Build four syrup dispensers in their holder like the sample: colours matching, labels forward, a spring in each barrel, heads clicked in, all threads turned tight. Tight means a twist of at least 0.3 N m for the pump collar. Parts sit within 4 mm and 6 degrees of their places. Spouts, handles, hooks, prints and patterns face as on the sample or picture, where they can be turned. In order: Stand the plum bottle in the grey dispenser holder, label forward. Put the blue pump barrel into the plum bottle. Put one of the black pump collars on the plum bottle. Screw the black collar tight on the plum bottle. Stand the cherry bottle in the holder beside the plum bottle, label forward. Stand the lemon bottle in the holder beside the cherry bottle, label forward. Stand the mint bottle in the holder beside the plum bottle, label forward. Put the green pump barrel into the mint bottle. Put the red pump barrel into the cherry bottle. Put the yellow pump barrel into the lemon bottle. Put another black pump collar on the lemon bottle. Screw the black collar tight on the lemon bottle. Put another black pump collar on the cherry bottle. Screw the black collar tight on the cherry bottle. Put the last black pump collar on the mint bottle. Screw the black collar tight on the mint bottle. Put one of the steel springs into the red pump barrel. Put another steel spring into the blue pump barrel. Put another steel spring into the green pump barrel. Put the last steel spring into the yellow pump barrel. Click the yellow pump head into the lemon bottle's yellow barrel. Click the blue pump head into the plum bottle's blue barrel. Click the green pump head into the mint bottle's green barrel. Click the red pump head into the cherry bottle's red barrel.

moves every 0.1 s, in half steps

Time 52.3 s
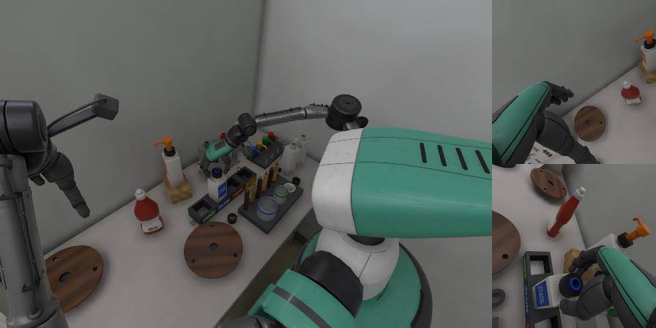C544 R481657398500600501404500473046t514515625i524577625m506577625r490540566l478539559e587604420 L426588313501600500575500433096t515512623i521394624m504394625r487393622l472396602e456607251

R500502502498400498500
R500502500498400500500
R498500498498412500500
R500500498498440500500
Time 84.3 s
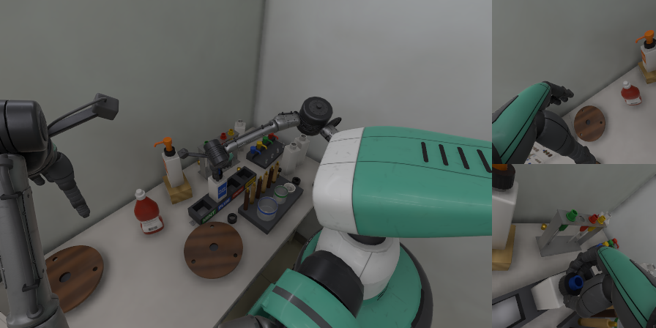C544 R482659397500600501503499600029t513525624i526569625m506570625r490543556l478542551e558598406 L426588314501600500575500433096t515512623i521394624m504394625r487393622l472396602e456608251

R502498498500502500500
R500498498500508500500e493492493
R500498500500514500500i495475491
R500498500500516500500
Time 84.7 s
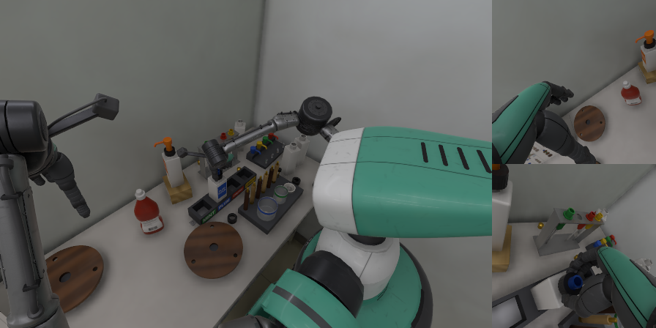C544 R482659397500600500509499600029t515524624i526569626m506569625r490543556l478542551e557597404 L426588313501600500575500433096t515512623i521394624m504394625r487393622l472396602e456608251

R500498500500516500500
R500498500500512500500
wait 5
R502496500
Rt511545478i495474490
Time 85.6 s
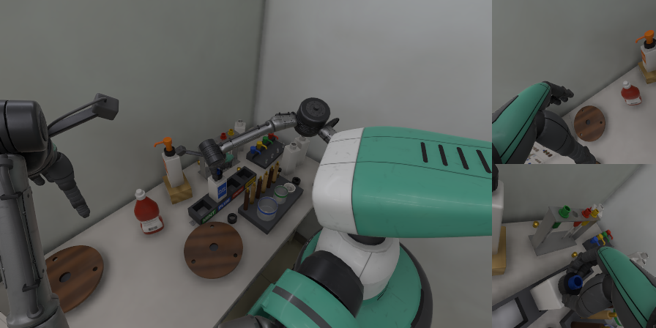C544 R482659397501600500515500599029t515525624i526569626m506569625r490543556l478542551e556598404 L426588314501600500575500433096t515512623i521394624m504394625r487393622l472396602e456608251

hold
hold
R500496498500508500500
R500496498500514500500
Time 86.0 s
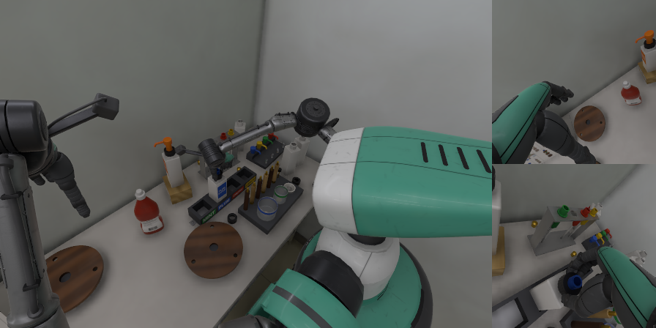C544 R482659397501600500518500598029t516524624i527569625m506569625r490543556l478542551e555598403 L426588314501600500575500433096t515512623i521394624m504394625r487393622l472396602e456608251

R500498498500516500500
R500498498500516500500
R500496498500512500500
hold
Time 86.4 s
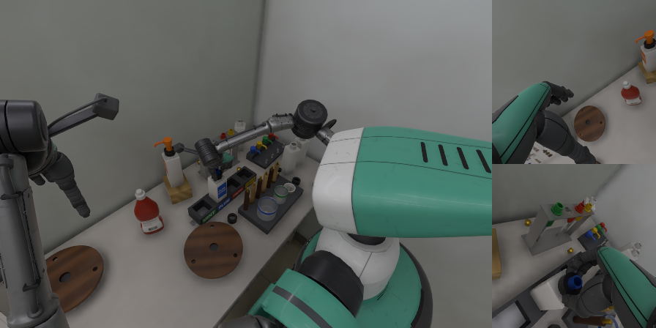C544 R482659397501600500527500596029t514525624i527569625m506569625r490543556l478542551e554599402 L426588314501600500575500433096t515512623i521394624m504394625r487393622l472396602e456608251

hold
R500498500502508500500
R500498500502516500500t512545478i493473490
R500496498500518500500
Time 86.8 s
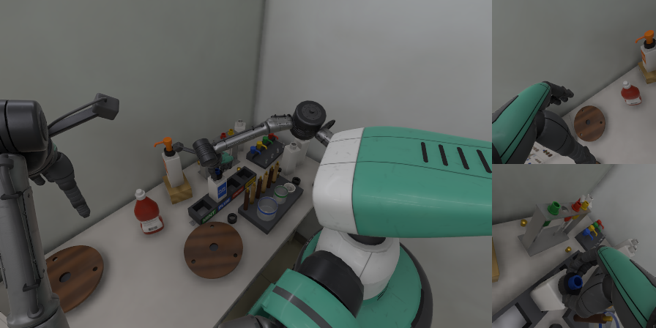C544 R482659397501600501533499594030t514524624i525569626m506569625r490543556l478542551e552599401 L426588313501600500575500433096t515512623i521394624m504394625r487393622l472396602e456608251

R500498498500516500500
R502498500500512500500
hold
hold
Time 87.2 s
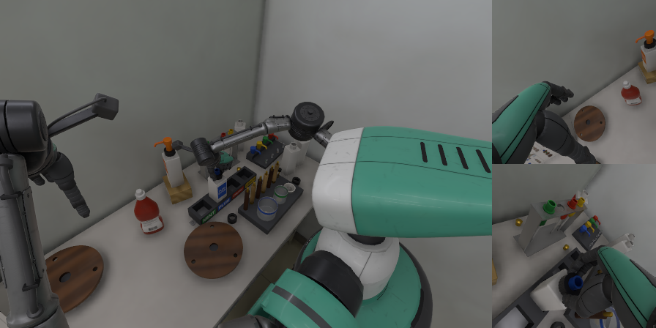C544 R482659397501600500538500593030t514524624i524569626m506569625r490543556l478542551e551600400 L426588314501600500575500433096t515512623i521394624m504394625r487393622l472396602e456608251

R502498498500510500500e494492491
R502498498500516500500e491488486
R502498500500520500500
R502496500500520500500e491494488
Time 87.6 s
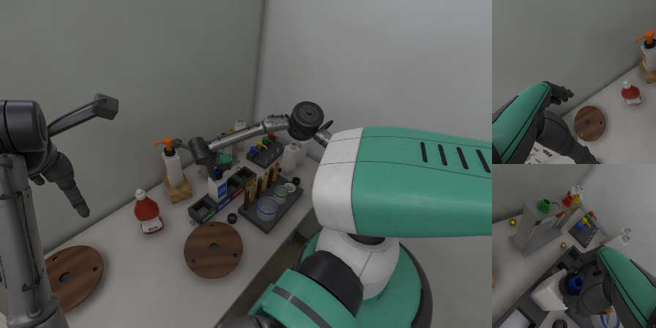C544 R481659398501600500546500589030t512524624i524569626m506569625r490543556l478542551e550599399 L426588314501600500575500433096t515512623i521394624m504394625r487393622l472396602e456608251

Rt515546477i497474490
hold
hold
R502498498500492500500
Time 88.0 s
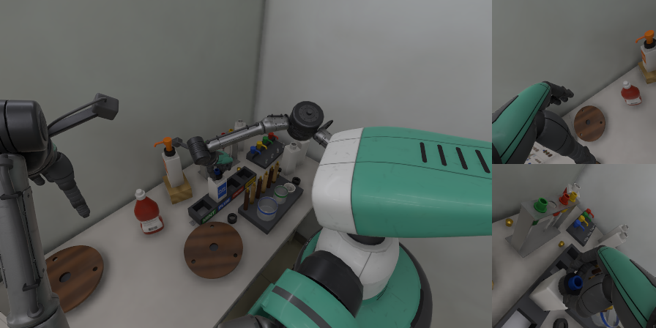C544 R482659397501600500548500588029t513524624i526569626m506569625r490543556l478542551e549598398 L426588314501600500575500433096t515512623i521394624m504394625r487393622l472396602e456608251

R502498498500484500500
R502496500500488500500t515546477i495473489
R500498500500496500500
hold
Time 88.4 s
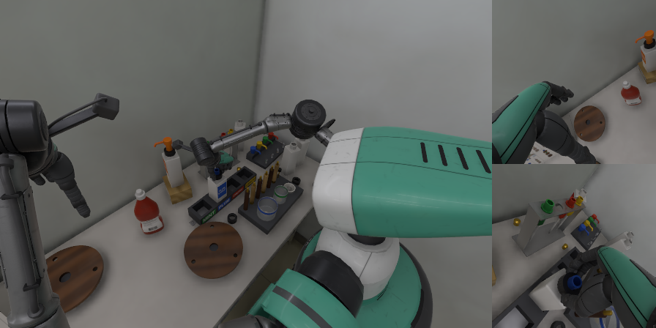C544 R482659397501600500539500592029t517524625i527569625m506568625r490543556l478542551e551597399 L426588314501600500575500433096t515512623i521394624m504394625r487393622l472396602e456608251

hold
R502496500500500500500t509536486i494478492m499483493
R502496500500498500500t503513497i497493498m500494498
Rt500499500i501500500m500501500
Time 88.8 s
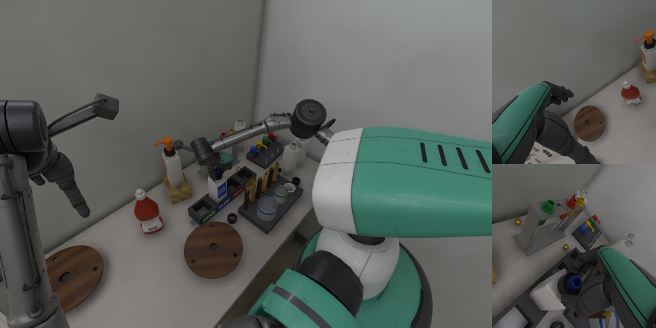C544 R482659397501600500538500593031t516523625i526570626m506569625r490543556l478542551e551597399 L426588314501600500575500433096t515512623i521394624m504394625r487393622l472396602e456608251

R502494498i501501500
R502486498t501499500i501501500m500502500
R500472500t501499500i500502500m500502500
R500456500t500495500i500505500m500505500r500499501l500499501
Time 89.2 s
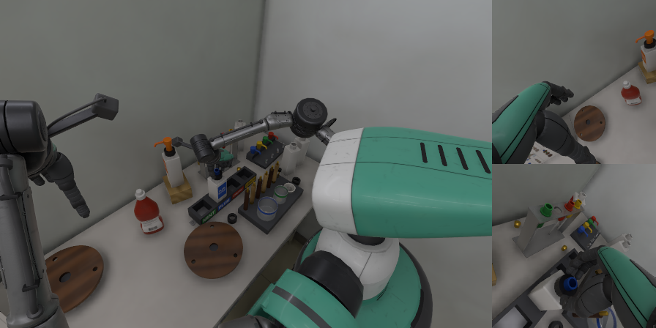C544 R482655397501600500539500592036t517521625i527572626m506572625r490543556l478542551e552596399 L426588313501600500575500433096t515512623i521394624m504394625r487393622l472396602e456608251

R502446500t499491499i498510499m500510499r500500503
R502452500i497508500m500509500r500499504l501498505e506472491
R500466500m500505500r500497504l501499504e506472489
R500482500t499499500m500501500r500497504l501499506e502482491
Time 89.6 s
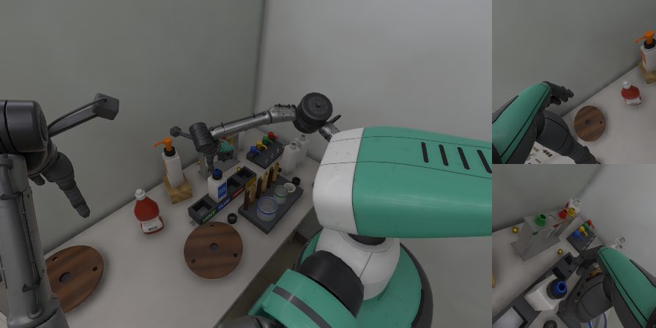C544 R482646397501600500539500592053t515512624i524581626m506581625r490540561l478540555e553591397 L426588313501600500575500433096t515512623i521394624m504394625r487393622l472396602e456608251

Rr500498504
Rr500500502l501500503
Rr500500502
Rl500500501
Rr500500502
Ri499501500
Rt500495501i499507501m500504501r500499505l501499501
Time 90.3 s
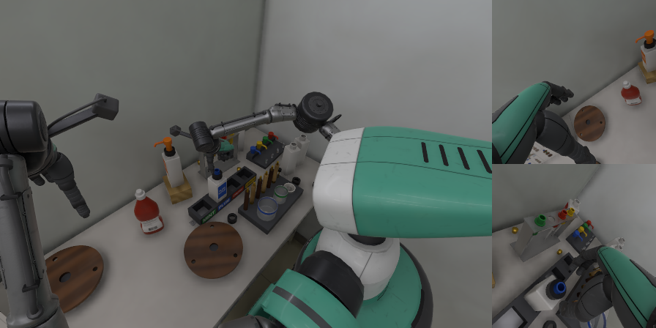C544 R482646397501600500539500592053t515513624i524581626m506581625r490539566l478539559e553590397 L426588313501600500575500433096t515512623i521394624m504394625r487393622l472396602e456608251

Rt500486501i498516501m499512501r499501524l502497513
Rt500479500i498521499m499520501r497528550l499509538
Rt500481498i498514498m498520499r497560549l493541547
Ri499508498m499513499r498559529l491565527
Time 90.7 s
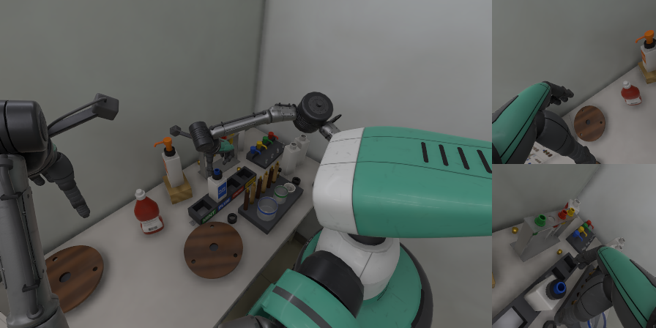C544 R482646397501600500539500592094t515493624i522602625m505600626r488565617l477549600e553590397 L426588313501600500575500433096t515512623i521394624m504394625r487393622l472396602e456608251

Rm499506499r500535507l492552505
Rr500516498l499525494
Rr500509498l501508496
R502496508500498500500t500510501i500494501m500494500r500499498l502492504
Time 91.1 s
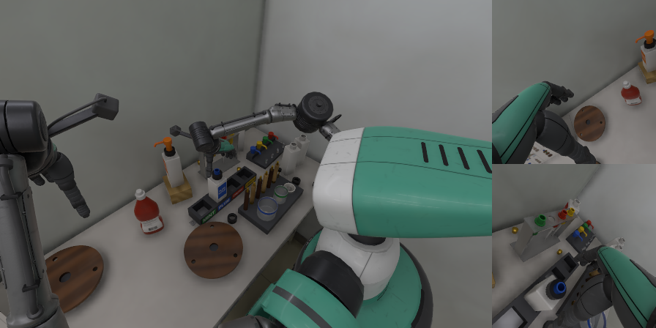C544 R482646397501600500539500592096t515488623i521605624m504606625r487605622l471601604e553590397 L426588313501600500575500433096t515512623i521394624m504394625r487393622l472396602e456608251

R505490524500496500500t500515501i500489501m500489500r500490499l501493503
R510488549500494500500t500515501i500487500m500488500r500489500l501493503
R515490574500490500500t500512500i500489500m500488500r500488500l500494502e538486525
R520496596500488500500t500513500i500489500m500488500r500488500l499491501e542480524
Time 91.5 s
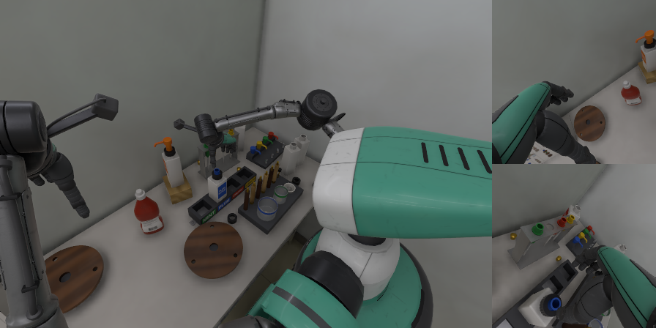C544 R484644407501600500534500594071t515505624i521590625m504592625r487593622l473590609e558589400 L426588313501600500575500433096t515512623i521394624m504394625r487393622l472396602e456608251

R522498606500486500500t500513500i500488500m500488500r500488500l499489500e547488529
R522500608500484502500t500505500i500489500m500488500r500488500
R521500610500484502500t500503500i500495500m500495500r500495500l500499499
R521502610500486500500t500502500i500497500m500495500r500496500l500499500
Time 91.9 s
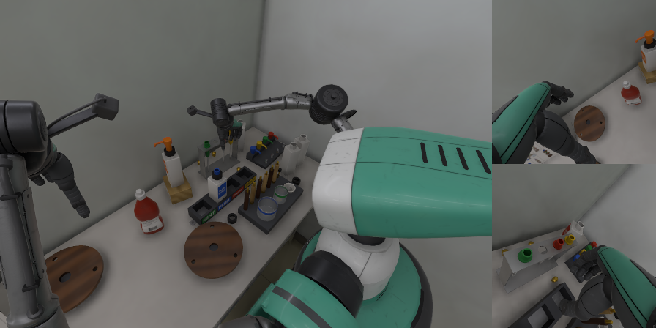C544 R489644430501600500524500597048t515515624i521577626m504578625r487578622l472579609e568588407 L426588313501600500575500433096t515512623i521394624m504394625r487393622l472396602e456608251

R523502610500486500500t500499500m500499500
R522500608502484502500t501508499i500494499m500497499l500499500
R522500608502484502500t500502500i500499500m500499500
R521500610500486502500t500507499i500496499m500497499
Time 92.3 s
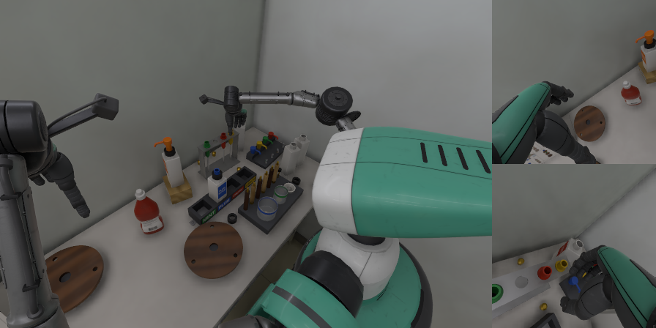C544 R493644453501600500512500599040t515520624i521574625m504576625r487577622l472578609e575593413 L426588313501600500575500433096t515512623i521394624m504394625r487393622l472396602e456608251

R521502610500486502500t500498500i500502500m500500501
R520502608502486502500e506516509
R520500608502486502500
R519508602502486502500
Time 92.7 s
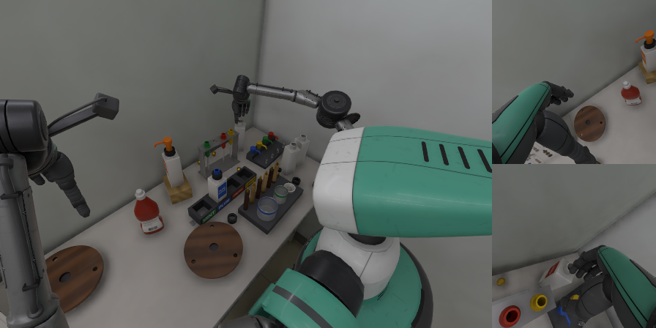C544 R498644476500600500502500600042t515519624i521575625m504576626r487577622l472578609e576597415 L426588314501600500575500433096t515512623i521394624m504394625r487393622l472396602e456607251

R517528592500488500500
R510538569500490502500m500500499
R503542536
R500532512502498502500
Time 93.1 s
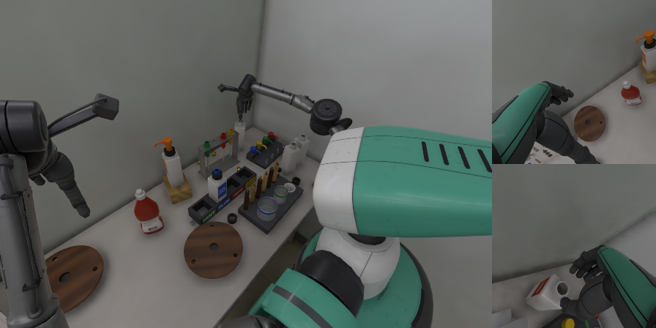C544 R501652491500600500495500600042t515518624i521575625m504576625r487577622l472578609e572605416 L426588314501600500575500433096t515512623i521394624m504394625r487393622l472396602e456607251

hold
hold
hold
hold
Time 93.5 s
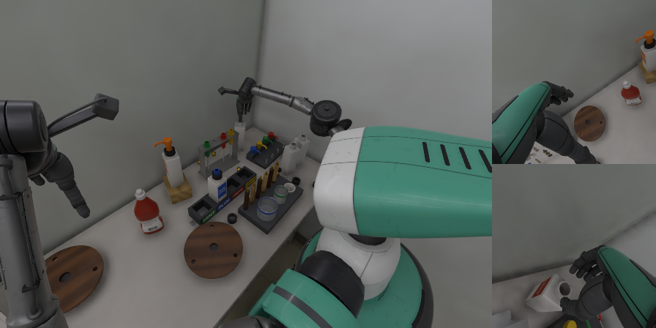C544 R501653491500600501495499600042t515518624i521575625m504576625r487577622l472578609e572605416 L426588313501600500575500433096t515512623i521394624m504394625r487393622l472396602e456607251

R500508500
R500518498
R500528498
R500534500
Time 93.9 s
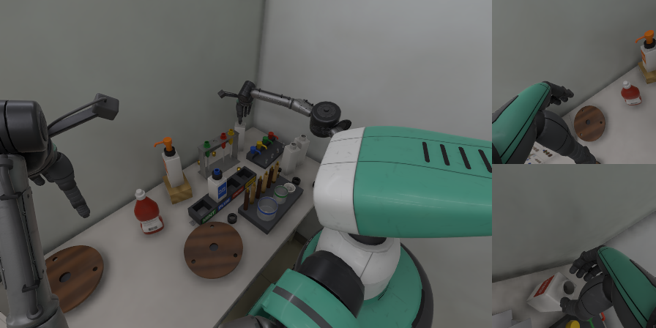C544 R501658491500600500495499600042t515518624i521575625m504576625r487577622l472578609e573607416 L426588313501600500575500433096t515512623i521394624m504394625r487393622l472396602e456607251

R500532500
R500522500
R500510498
R500502498
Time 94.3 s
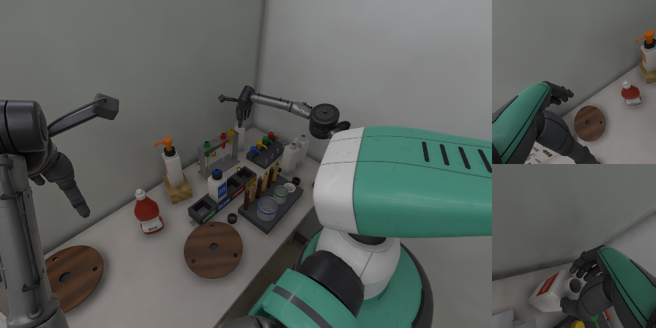C544 R501662491500600500495500600042t515518624i521575625m504576625r487577622l472578609e573609417 L426588313501600500575500433096t515512623i521394624m504394625r487393622l472396602e456607251

hold
hold
Rt500504500i500496500m500496500r500495500l500495500
hold
Rt500504500i500496500m500496500r500495500l500495500
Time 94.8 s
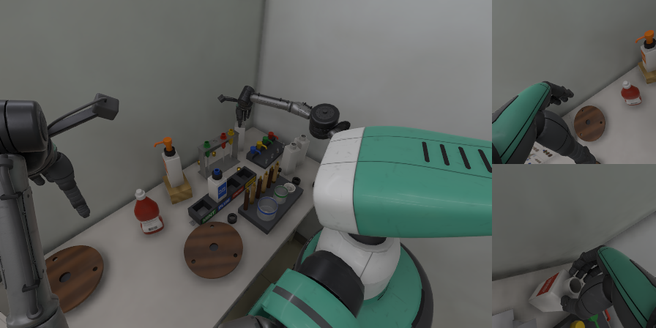C544 R501662491500600500495500600036t515521624i521572625m504573625r487572622l472574609e573609417 L426588313501600500575500433096t515512623i521394624m504394625r487393622l472396602e456607251

Rt500504500i500496500m500496500r500495500l500495500
Ri500496500m500496500r500495500l500495500
Rt500503500i500496500m500496500r500495500l500495500
Rt500503500i500496500m500496500r500495500l500495500
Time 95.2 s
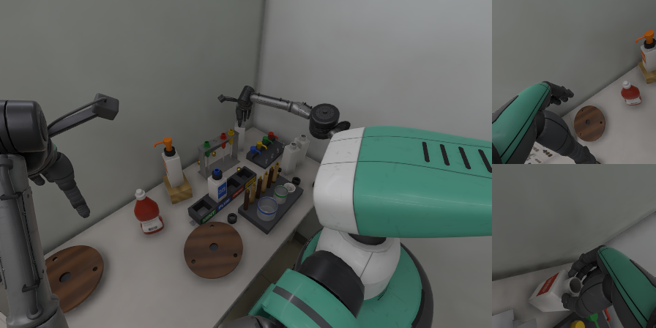C544 R501662491500600501495499600027t515525624i521567625m504568625r487566622l472568609e573609417 L426588313501600500575500433096t515512623i521394624m504394625r487393622l472396602e456607251

Rt500503500i500496500m500496500r500495500l500495500
Rt500504500i500496500m500496500r500495500l501495500
Rt499499500i500496500m500501500r500495500l501495500
Rt500508498i500497499m500499499r500499500l500499500
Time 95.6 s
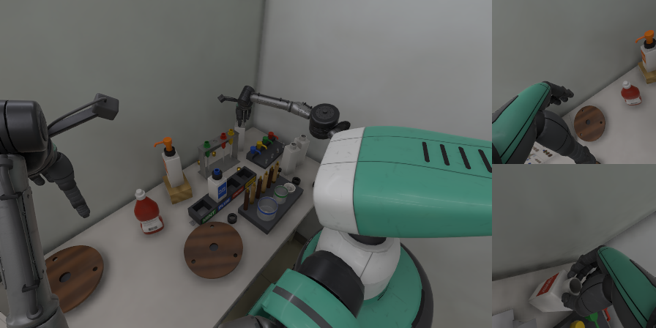C544 R501662491500600501495499600025t515525624i521564625m504566625r487560622l473562609e573609417 L426588313501600500575500433096t515512623i521394624m504394625r487393622l472396602e456607251

Rt501518495i499493498m500496499
Rt502519495m500495499
Rt501516496i499493498
R502492500t501516496i500490497m500492498r500498500l500499500
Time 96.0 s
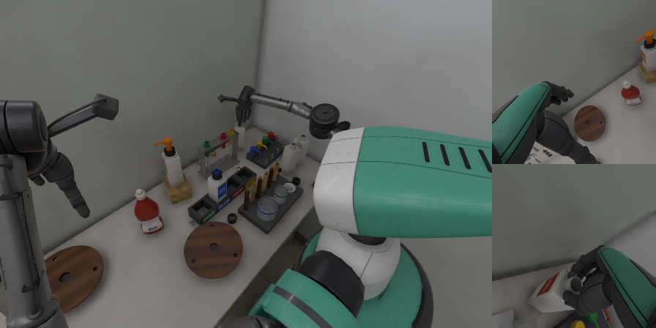C544 R501662491500600501495499600021t516529624i521564625m504567626r487561622l472563609e573609417 L426588313501600500575500433096t515512623i521394624m504394625r487393622l472396602e456607251

R502476500
R500450498500498500500m501492497e501476496
R499424494500496500500e499466494
R498402492500494500500t501517495m501492497e498460490
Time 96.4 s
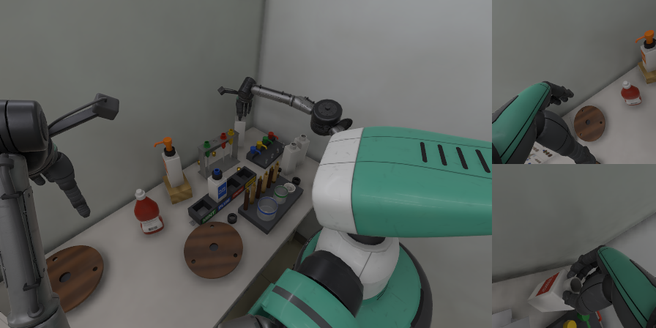C544 R501650490500600500493500600021t515529624i522563625m504566626r487559622l472562609e573605416 L426588314501600500575500433096t515512623i521394624m504394625r487393622l472396602e456608251

R500392492498492500500t502520494i499489497m500491497e495460487
R500390490498492500500t502522492i499488496
R500390490500492500500t502523492m501490496
R500392490500492500500t502524492i499486496m501488496r500499500l500498500
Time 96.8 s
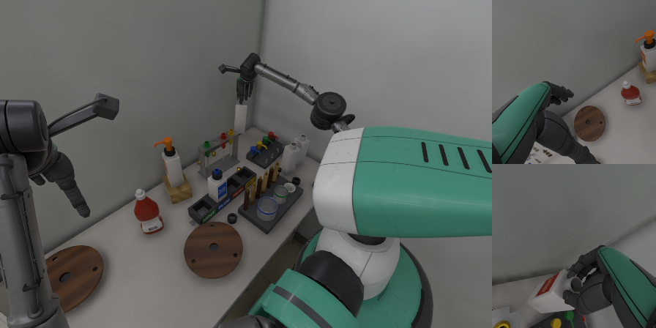C544 R501627489500600500487500599020t516530624i522563625m504567626r487559622l472562609e571597413 L426588314501600500575500433096t515512623i521394624m504394625r487393622l472396602e456608251

R498390490500492500500
R498402480500482500500
R496422460500464500500
R499446445500448500500e578464523
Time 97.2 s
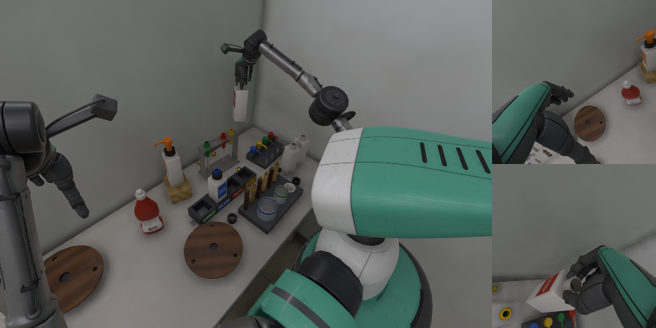C544 R500609483500600500468500595019t516530624i522562626m503566626r487558622l472560609e569590409 L425588313501600500575500433096t515512623i521394624m504394625r487393622l472396602e456608251

R500468433500438500500
R499486425500432500500
R496496419498428502500
R493500418498428500500
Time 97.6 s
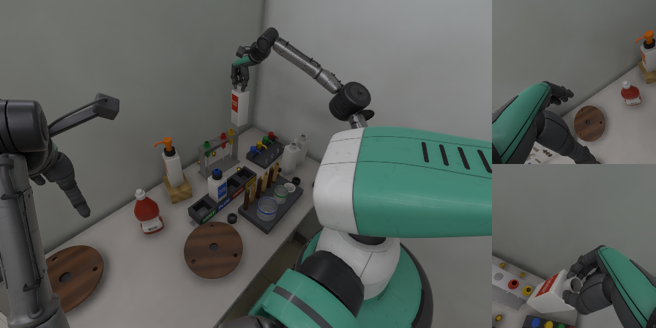C544 R499606467500600501427499568019t516530624i522562626m503566626r487558622l472560609e586588414 L426588314501600500575500433096t515512623i521394624m504394625r487393622l472396602e456608251

R493500418498428500500e538516515
R496500419498426500500e527516511
R496500419498426500500e516512507
R496506421498428500500
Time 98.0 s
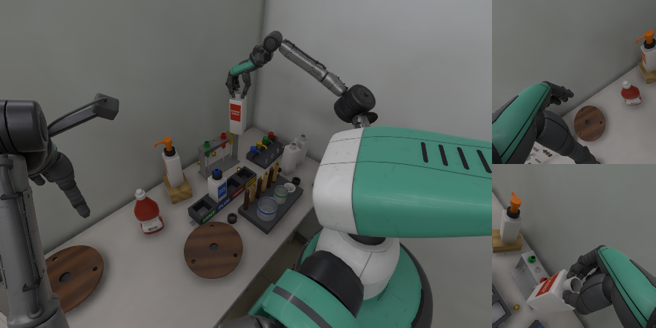C544 R498605450500600501402500521019t516530624i522562626m503566626r487558622l472560609e592591417 L426588313501600500575500433096t515512623i521394624m504394625r487393622l472396602e456608251

R494516424498432500500
R495532427496436501500
R494548432496438501500
R496566433498440500500
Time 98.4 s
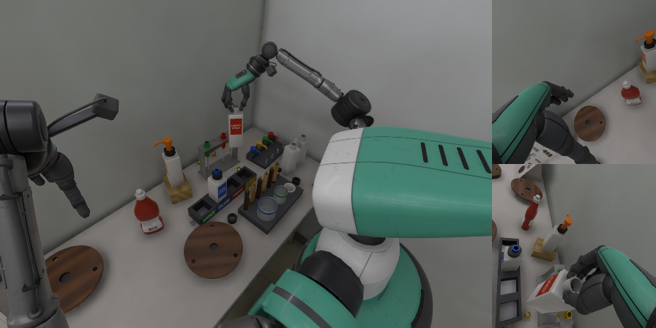C544 R496613435499600500403499475019t516530624i522562626m503566626r487558622l472560609e592596419 L426588313501600500575500433096t515512623i521394624m504394625r487393622l472396602e456608251

R496580431498440498500e498536509
R496584431498440498500e493532507
R496586431498440500500
R497582435498442500500i498487495m501487495
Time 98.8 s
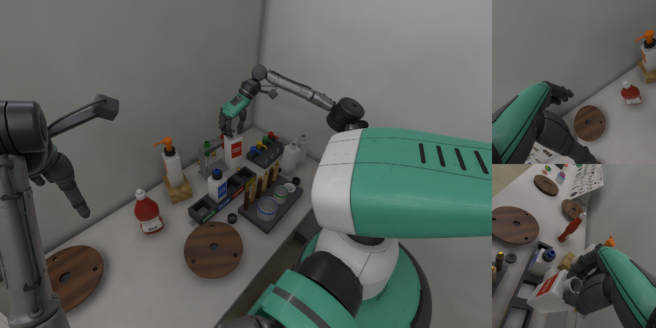C544 R496631421499600500423499436019t516530624i522562626m503566626r487558622l472560609e591604421 L426588313501600500575500433096t515512623i521394624m504394625r487393622l472396602e456608252

R496572442498448500500
R497560456500462500500
R499548474500478500500
R500530488500490500500
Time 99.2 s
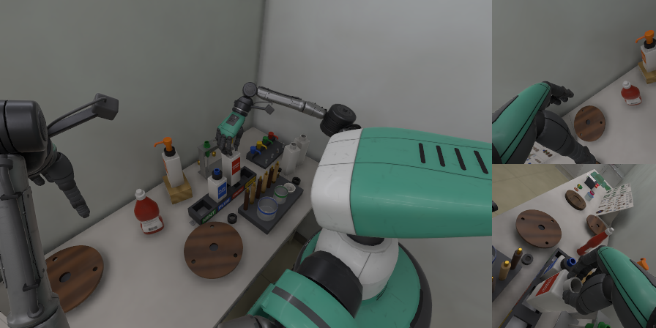C544 R495643413499600500441499419019t516529624i521562625m503566626r487558622l472560609e587611421 L426588313501600500575500433096t515512623i521394624m504394625r487393622l472396602e456608252

hold
R502500500
hold
hold
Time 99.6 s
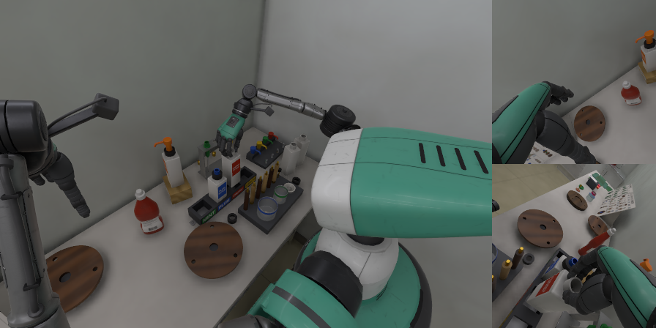C544 R495644413499600500441499419019t516529624i521562625m503566626r487558622l472560609e587611422 L426588313501600500575500433096t515512623i521394624m504394625r487393622l472396602e456608252

R498504500499498494500
R496510501500496490500
R494516499502496489500
R494516499504498489500
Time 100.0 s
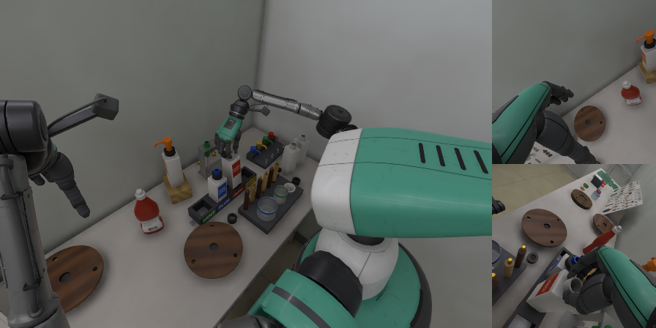C544 R494647413506600500443503418019t516529624i521562625m503566626r487558622l472560609e583612421 L426588313501600500575500433096t515512623i521394624m504394625r487393622l472396602e456608252

R496514499
R498510498
R494506499e493496497
R490502500
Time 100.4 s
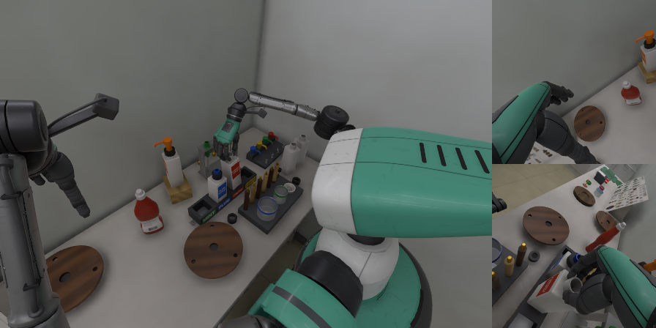C544 R493649413508600501443505418019t516529624i521562625m503566626r487558622l472560609e581612420 L426588314501600500575500433096t515512623i521394624m504394625r487393622l472396602e456608251

R487498499
R489500498
R498500500499500504500
R510500500500500508500
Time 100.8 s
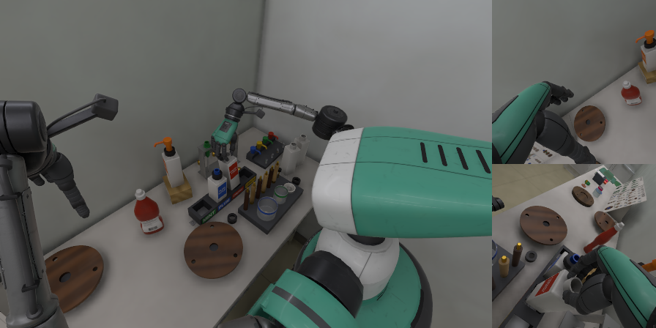C544 R491649413506600500443504418019t516529624i521562625m503566626r487558622l472560609e579612420 L426588313501600500575500433096t515512623i521394624m504394625r487393622l472396602e456608251

R521502502499500513500
R527504501499500515500
R525506501499500513500
R520506500500500508500
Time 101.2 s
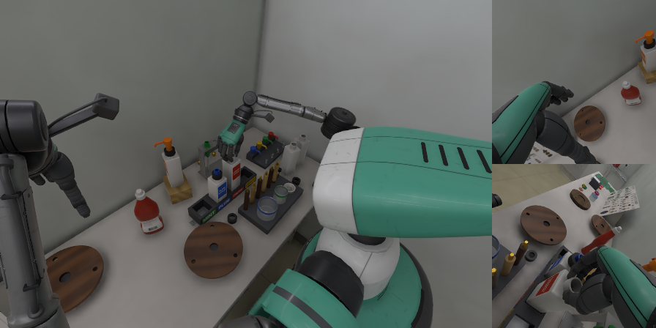C544 R496650413497600500443498418019t516529624i521562625m503566626r487558622l472560609e588614422 L426588314501600500575500433096t515512623i521394624m504394625r487393622l472396602e456608251

R510504500499500504500t501523492m502487494
hold
R500498500
hold
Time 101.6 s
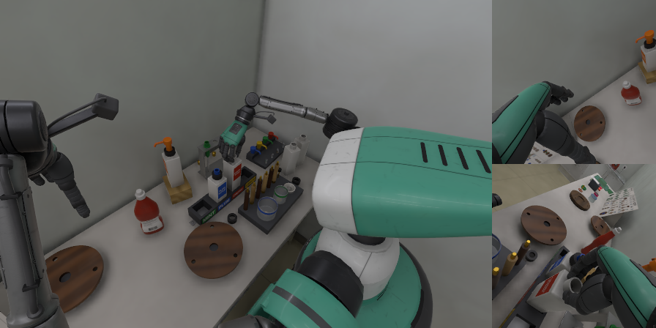C544 R497651413496600500443497418020t515529624i521562625m505566626r487558622l472560609e591615422 L426588313501600500575500433096t515512623i521394624m504394625r487393622l472396602e456608251

R502498500
R502506500
R502514500
R502524500
R502530502
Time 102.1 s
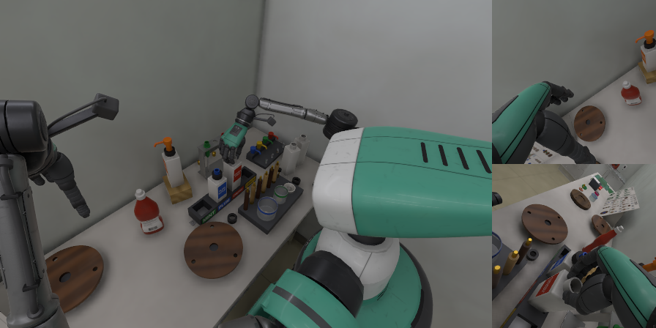C544 R497653413496600500443497418020t515529624i521562625m505566626r487558622l472560609e591616422 L426588313501600500575500433096t515512623i521394624m504394625r487393622l472396602e456608251

R502532500500500502500
R500526500e506504501
R500518500
R500512500
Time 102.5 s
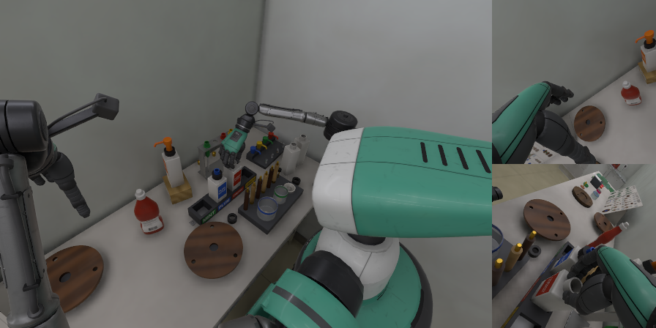C544 R497660413495600500443497418020t515529624i521562625m505566626r487558622l472560609e592618423 L426588314501600500575500433096t515512623i521394624m504394625r487393622l472396602e456608251

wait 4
R502500500t501518494i499491497m500490496
Rt500506499i500497499m500497499
Rt500499500i500501500m500501500r500501500l500501500
Rt500499500i500501500r500502500l500502500
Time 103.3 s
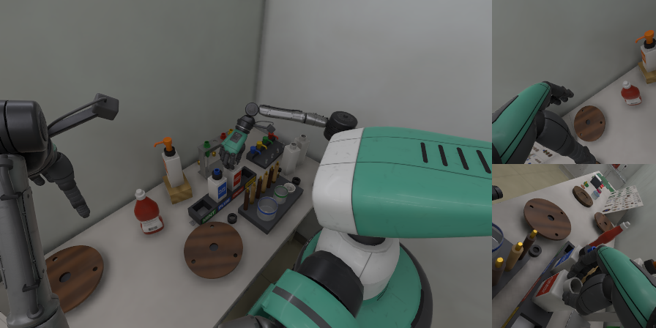C544 R497661413495600500443497418022t515527625i521563625m504567626r487558622l472560609e592618423 L426588313501600500575500433096t515512623i521394624m504394625r487393622l472396602e456608251

Rt500499500i500502500m500502500r500503500l500503500
Rt500498500i500502500m500502500r500503500l500503500
Rt500495500i500506500m500505500r500507500l500507500
Rt500491500i500511500m500510499r500514500l499515500
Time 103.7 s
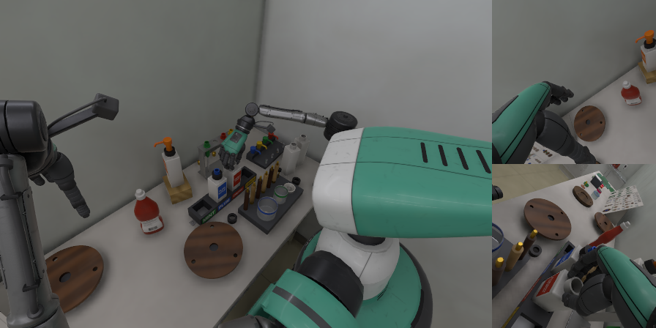C544 R497661413495600500443497418028t515525625i521566625m504570626r487563622l472564609e592618423 L426588313501600500575500433096t515512623i521394624m504394625r487393622l472396602e456608251

Rm500507499r500514500l500512500
Rm500503500r500509500l501509500
Rm500499500
hold
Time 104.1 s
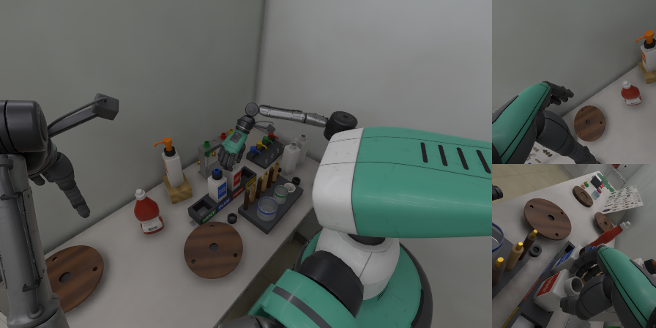C544 R497661413495600500443497418043t515518625i521576625m504576625r487576622l472578609e592618423 L426588313501600500575500433096t515512623i521394624m504394625r487393622l472396602e456608251

R500496500
R500482498
R502464500
R519446510502498500500
